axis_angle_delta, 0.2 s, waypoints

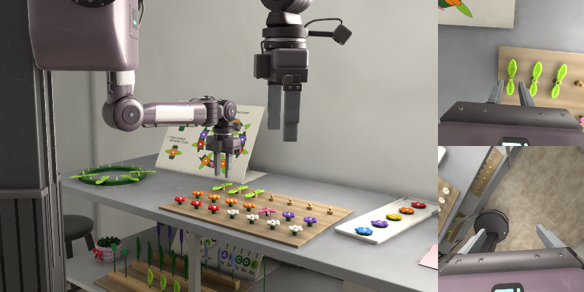R 393 -328 331, 0 0 -100, 0 -100 0, 110. L 370 436 67, 0 0 -100, 74 -67 0, 32. Base. Camera 236 -1038 434, 8 98 -18, 100 -8 1

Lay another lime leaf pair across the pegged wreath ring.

right position: 0.0 0.0 0.0; rotation: -0.63 -0.78 0.01 0.1
left position: -0.1 0.0 -1.3; rotation: -0.02 0.17 -0.99 0.5
base: 0.0 0.0 0.0
